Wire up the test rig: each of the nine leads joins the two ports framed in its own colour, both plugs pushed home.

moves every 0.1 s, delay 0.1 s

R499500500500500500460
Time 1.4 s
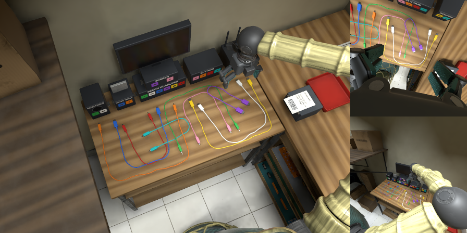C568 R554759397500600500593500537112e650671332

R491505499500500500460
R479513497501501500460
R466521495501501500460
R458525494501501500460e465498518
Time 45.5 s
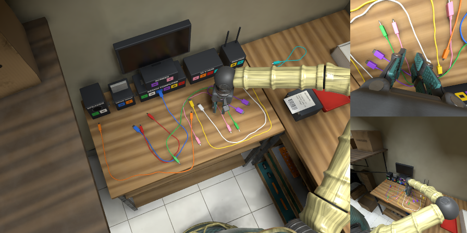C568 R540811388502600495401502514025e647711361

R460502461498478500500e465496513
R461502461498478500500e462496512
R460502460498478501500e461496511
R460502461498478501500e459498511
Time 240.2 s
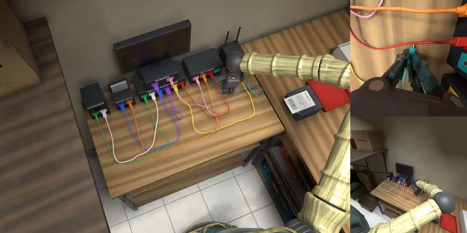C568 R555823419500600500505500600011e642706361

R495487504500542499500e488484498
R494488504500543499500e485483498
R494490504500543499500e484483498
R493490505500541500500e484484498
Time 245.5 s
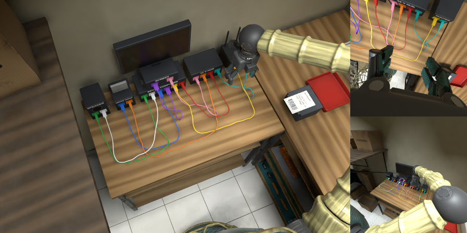C568 R557767405500600500593500537080e649674336

hold
hold
hold
hold
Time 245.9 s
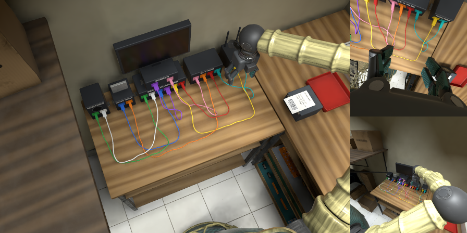C568 R557767405500600500593500537080e649674336

hold
hold
hold
hold
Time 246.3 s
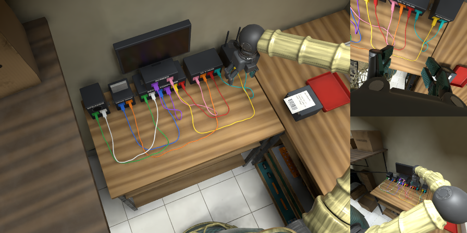C568 R557767405500600500593500537080e649674336

done
